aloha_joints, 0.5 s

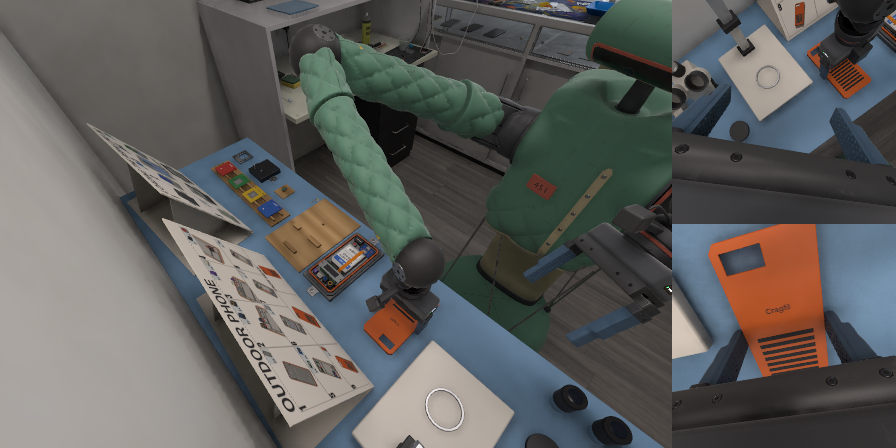R joints -59 147 60 121 106 -68 75, 630 -68 835, 0 -1 -100, 3 -100 1, 83. L joints 103 53 -69 142 -100 85 -139, 553 115 1066, 62 -27 -73, -65 -70 -29, 110. Torso joints 459. Base. Camera 914 77 1483, -40 -52 -75, -77 64 -4
[1.798, 0.933, -1.211, 2.479, -1.751, 1.492, -2.427, 1.00, -1.038, 2.559, 1.040, 2.106, 1.854, -1.181, 1.317, 0.76, 0.459, 0.000, 0.000, 0.000]

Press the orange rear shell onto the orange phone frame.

[1.799, 0.932, -1.210, 2.478, -1.749, 1.492, -2.427, 1.00, -1.035, 2.552, 1.055, 2.107, 1.863, -1.197, 1.315, 0.70, 0.458, 0.000, 0.000, 0.001]
